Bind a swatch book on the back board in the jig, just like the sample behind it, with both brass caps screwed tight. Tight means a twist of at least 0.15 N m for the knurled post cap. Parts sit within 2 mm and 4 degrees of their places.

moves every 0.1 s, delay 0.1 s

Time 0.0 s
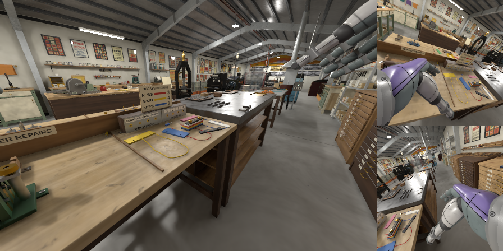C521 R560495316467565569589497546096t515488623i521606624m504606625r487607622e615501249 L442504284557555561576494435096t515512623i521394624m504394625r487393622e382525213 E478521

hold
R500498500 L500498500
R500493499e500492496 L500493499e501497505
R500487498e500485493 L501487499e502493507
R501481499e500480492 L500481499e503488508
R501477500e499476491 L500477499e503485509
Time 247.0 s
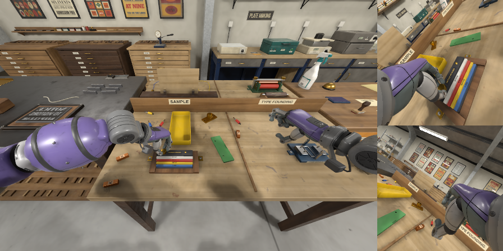C542 R576578333474579556467439572028t516517607i516576608m506543574r490540566e624548221 L474605329498600499437498422015t516469624i524439625m506438625r490460561e394557272 E500542

L501499500499542499500
L500499500499543499500r500499498
L500500499500543499500
L500500499500542499500t499488496r500499498
L500500499500543500500
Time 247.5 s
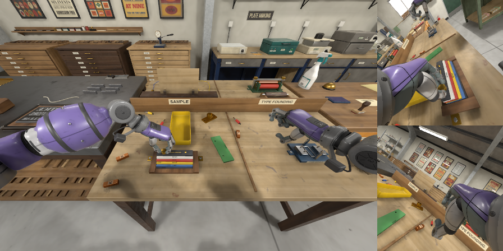C542 R576578333474579556467439572028t516517607i516576608m506543574r490540566e624548221 L474605329499600499400499491015t515469624i524440625m506438625r490459557e398555277 E500542

L500500499500542500500e528498524
L500500499500542500500
L500500500500542500500
L500500500499542500500
L500500500500536500500
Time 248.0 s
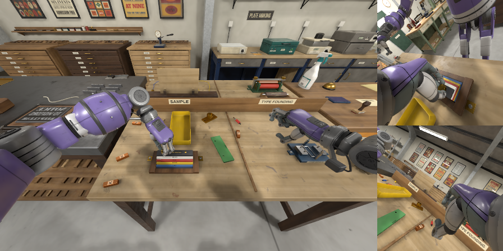C542 R576578333474579556467439572028t516517607i516576608m506543574r490540566e624548221 L473605328500600500424500565015t514469624i524440625m506438625r490458556e414555289 E500542

L500500500500528501500
L500500499500516501500e513494507
Lt500488497i499504499m500505498r500499500
Lt501487497m500506498
Lt500491498i499503499m500504498
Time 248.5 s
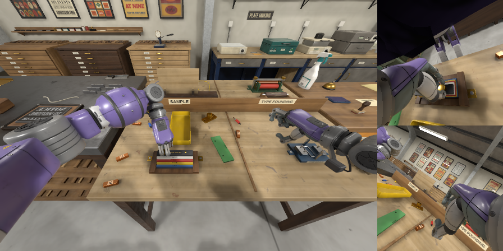C542 R576578333474579556467439572028t516517607i516576608m506543574r490540566e624548221 L473605328500600499457501590015t514470624i524440625m506439625r490458556e424553295 E500542

Lt500492498
Lt500496499i500501499m500502499
L500500500500498500500t500500499i500499500m500499500
L500500500500489500500t500501500
L500500500500478500500t500501500i500498500m500498500
L500499500501467500500t500502500i500497500m500498500
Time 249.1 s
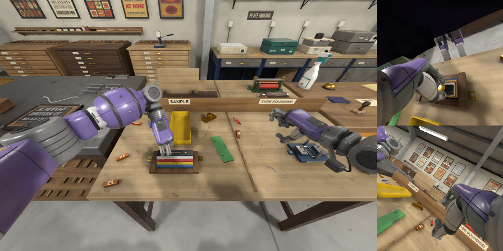C542 R576578333474579556467439572028t516517607i516576608m506543574r490540566e624548221 L473605328499600499447500585019t514472624i524439625m506437625r490457556e422553294 E500542

L500500500501457500500t500503500i500497500m500497500e463504479
L500500500500452500500i500497500m500497500
L500500500500452500500t501501500i500496500m500497500r500502504
L500499500501451500500r500503506
L500499500501452500500r500503507e470495475
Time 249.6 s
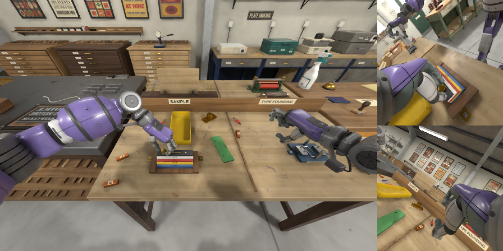C542 R576578333474579556467439572028t516517607i516576608m506543574r490540566e624547221 L474605328498600499402499518026t514475624i524434625m506433625r490458558e405555283 E500542

L500500501501453500500r500501506
L501500501501454500500
L501500500500455499500e491509486
L500499500501453499500
L499500501501453500500
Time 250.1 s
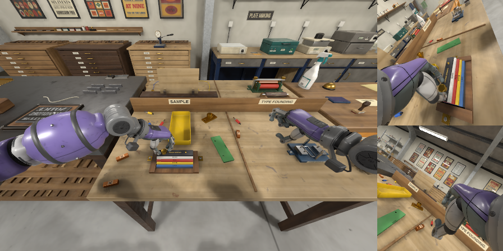C542 R576578333474579556467439572028t516517607i516576608m506543574r490540566e624547221 L474605328499600499424498435027t515475624i524432625m506432625r490460565e394555273 E500542

L499500501501452500500
L499501501500451500500
L500501500500451501500e529518519
L500500500500458501500e529511521
L500500500501467501500
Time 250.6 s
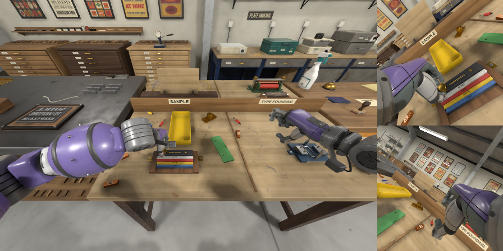C542 R576578333474579556467439572028t516517607i516576608m506543574r490540566e624548221 L474605328500600499503499400027t515475624i524432625m506432625r490460565e402564276 E500542

L500501500500479501500
hold
L500500500500498501500
L499500500
Li500499500
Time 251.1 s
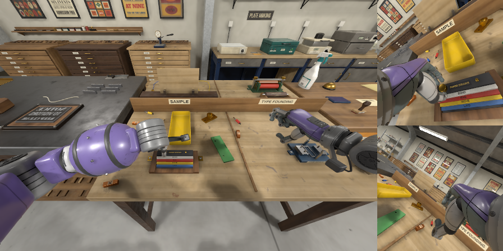C542 R576578333474579556467439572028t516517607i516576608m506543574r490540566e624548221 L474605328500600500529500404027t515475624i524432625m506432625r490460565e409567281 E500542

Lt500496500i500504500m500504500
L500501500
Lt500496500m500504500
Lt500501500i500504500m500504500
Li500504500m500504500
Li500504500m500504500
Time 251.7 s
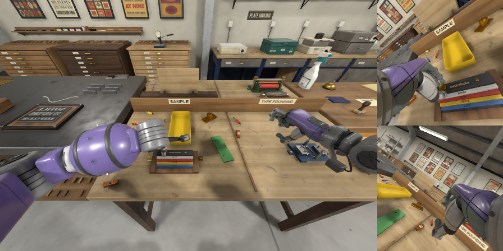C542 R576578333474579556467439572028t516517607i516576608m506543574r490540566e624548221 L473605328499600500529500404019t515472624i524437625m506438625r490460565e409567281 E500542

L501500500500502500500i500499500m500504500
L501500499500506500500t500499500i499501500m501500500
L500500499499513500500t501493499i499503499m500502499r500500499
L500500500499520500500t501489498i499506499m500504498r500500497
L501500500500529500500i499506498e478486488
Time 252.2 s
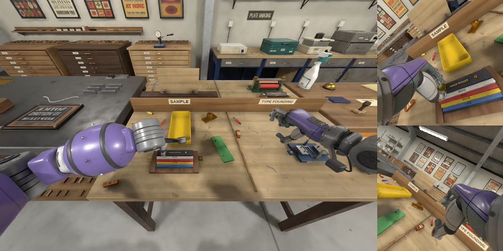C542 R576578333474579556467439572028t516517607i516576608m506543574r490540566e624548221 L473605328499600499515499401017t515471624i524438625m506440625r490460565e407566280 E500542

L501500500500536499500i499507498m500505498r500500497
L501500500499540499500r500500497
L501499499499542499500
L501500499500542499500t501490497r500499497
L501500499500542499500t501488497i499507498m500506498r500499497
